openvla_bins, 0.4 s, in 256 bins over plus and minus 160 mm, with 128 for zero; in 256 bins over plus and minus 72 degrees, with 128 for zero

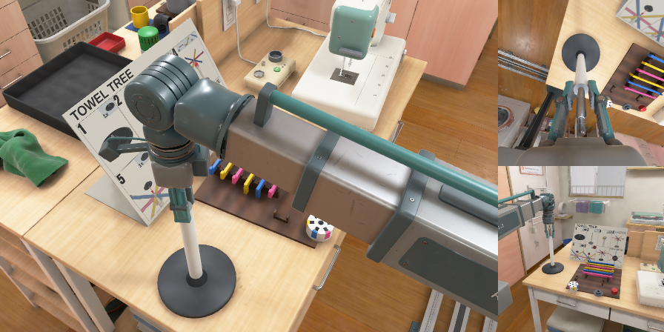R -104 63 691, 0 67 74, 5 -74 67, 24. Camera 808, 0 -67 -74

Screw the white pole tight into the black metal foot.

128 128 128 128 136 136 0
